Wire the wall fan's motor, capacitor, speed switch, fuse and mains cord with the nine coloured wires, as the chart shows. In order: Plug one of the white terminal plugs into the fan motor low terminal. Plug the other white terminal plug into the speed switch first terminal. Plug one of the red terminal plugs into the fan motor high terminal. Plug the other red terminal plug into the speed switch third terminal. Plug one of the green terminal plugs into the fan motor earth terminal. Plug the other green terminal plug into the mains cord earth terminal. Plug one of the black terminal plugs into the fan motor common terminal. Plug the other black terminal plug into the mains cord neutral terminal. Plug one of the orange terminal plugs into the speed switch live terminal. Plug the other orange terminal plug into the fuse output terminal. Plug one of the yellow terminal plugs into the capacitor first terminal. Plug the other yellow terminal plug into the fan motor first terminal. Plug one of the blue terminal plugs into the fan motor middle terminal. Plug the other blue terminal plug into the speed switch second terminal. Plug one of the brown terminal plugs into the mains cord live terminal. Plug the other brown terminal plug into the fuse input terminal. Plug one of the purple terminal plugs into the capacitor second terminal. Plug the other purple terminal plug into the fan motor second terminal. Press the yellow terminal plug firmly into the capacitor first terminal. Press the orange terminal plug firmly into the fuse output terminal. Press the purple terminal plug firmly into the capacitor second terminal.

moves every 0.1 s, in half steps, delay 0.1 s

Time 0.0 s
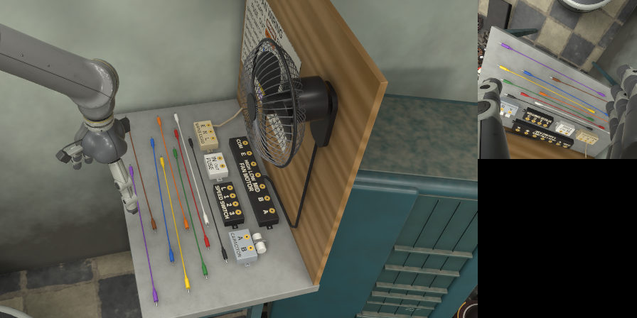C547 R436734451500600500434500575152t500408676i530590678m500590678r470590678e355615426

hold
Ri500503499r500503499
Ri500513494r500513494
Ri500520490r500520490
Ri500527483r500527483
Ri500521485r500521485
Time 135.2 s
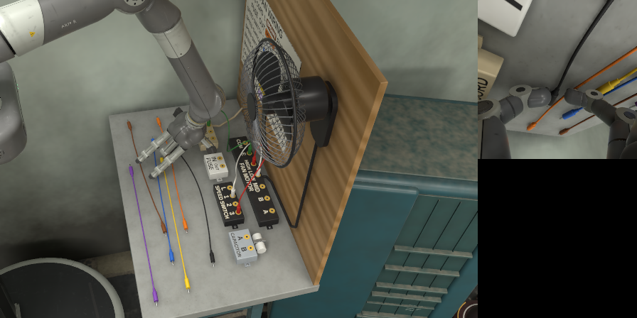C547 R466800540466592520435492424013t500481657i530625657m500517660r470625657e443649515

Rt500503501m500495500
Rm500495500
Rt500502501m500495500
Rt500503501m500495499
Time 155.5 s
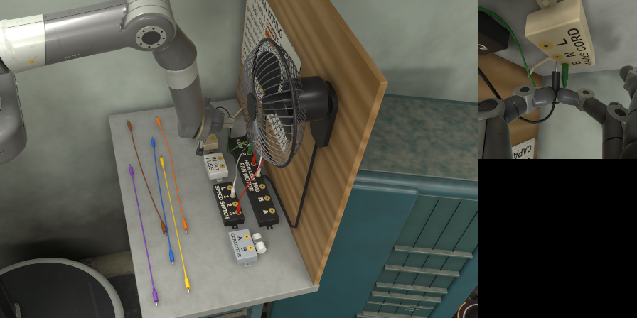C547 R492783559515563576402500520003t500484659i530594677m500510661r470593677e459647480

R500510500
R500508498
R498506496496500500500
R497506492486500501500t500510494i500501500m500484491r500501499
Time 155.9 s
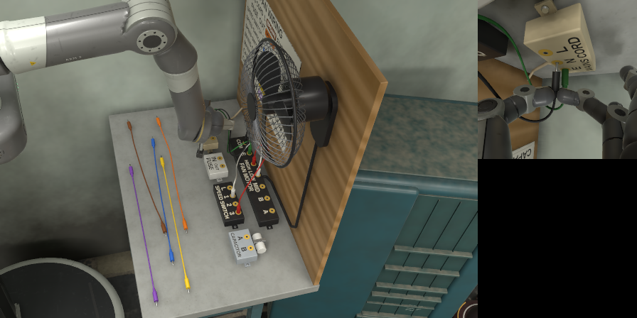C547 R492785559515564576402500520003t500484659i530594677m500510661r470593677e459648481

R495506487478500504500t500512493m500482489
R495506485473500507500t500513492m500480487
R495510487469500507500t500515491m500478485
R497510494467500507500t500516490m500476483
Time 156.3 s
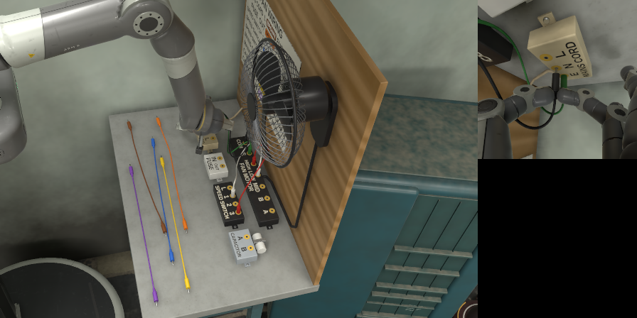C547 R491786556512577563402500520003t500484659i530595676m500510661r470594676e456641487

R500510500476500504500m500475482
R500514500488500501500
R500518496
R498520496498500502500
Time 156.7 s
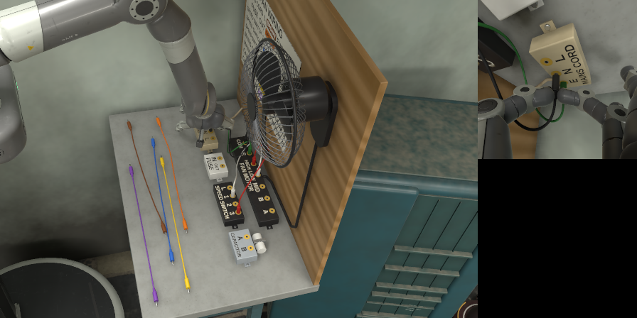C547 R491787557511583554402501519003t500484659i530595676m500510661r470594676e454639492

R498522498
R500518500
hold
R498516500
